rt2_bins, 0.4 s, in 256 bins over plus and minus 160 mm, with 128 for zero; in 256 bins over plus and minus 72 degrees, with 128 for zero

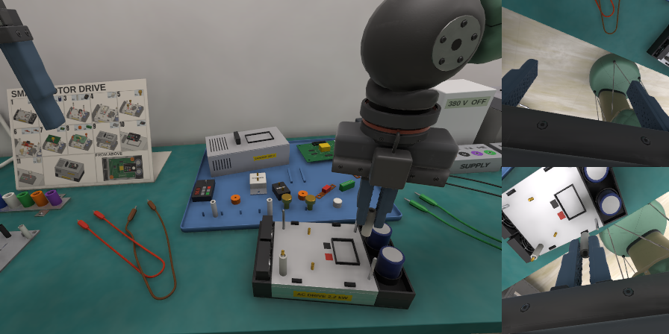R 496 48 1012, 0 0 -100, -50 -86 -1, 10. L 531 445 1183, 0 0 -100, 0 -100 0, 110. Camera 278 228 1251, 84 -10 -53, -16 -98 -7

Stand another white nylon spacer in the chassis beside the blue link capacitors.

0 117 120 114 129 128 126 255 129 128 128 128 128 128 0
